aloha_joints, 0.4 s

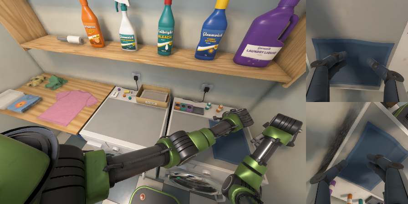R joints 28 24 104 -13 -90 -163, 553 -502 122, 0 1 -100, -65 76 0, 46, tips 0 -32 146, 12 31 147, -12 31 147. L joints -50 58 38 -31 -69 -124, 592 -310 93, 0 -4 -100, 100 1 0, 45, tips 0 32 145, 12 -31 147, -12 -31 147. Torso joints 600. Base. Camera 112 18 756, 66 19 -73, 27 -96 0
[-0.871, 1.007, 0.658, -0.538, -1.207, -2.167, 0.36, 0.000, 0.032, 0.145, 0.012, -0.031, 0.147, -0.012, -0.031, 0.147, 0.489, 0.421, 1.819, -0.235, -1.576, -2.847, 0.37, 0.000, -0.032, 0.146, 0.012, 0.031, 0.147, -0.012, 0.031, 0.147, 0.600, 0.000, 0.000, 0.000]

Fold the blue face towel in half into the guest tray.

[-0.870, 1.005, 0.659, -0.538, -1.206, -2.166, 0.36, 0.000, 0.032, 0.146, 0.012, -0.031, 0.147, -0.012, -0.031, 0.147, 0.490, 0.420, 1.816, -0.234, -1.572, -2.846, 0.36, 0.000, -0.033, 0.146, 0.012, 0.032, 0.147, -0.012, 0.032, 0.147, 0.592, 0.000, 0.000, 0.000]
